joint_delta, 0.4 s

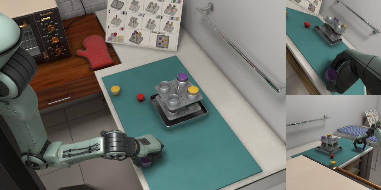R joints 21 -12 133 28 -96 -42, 423 -15 846, -1 0 -100, 86 51 -1, 51, tips 19 21 149, 30 91 150, 9 92 150, -13 48 79. Torso joints 623. Camera 385 -657 1866, 5 69 -72, 99 -13 -6

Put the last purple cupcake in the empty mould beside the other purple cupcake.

R500498499500504499490t500507500i500494500m500493500r500500500
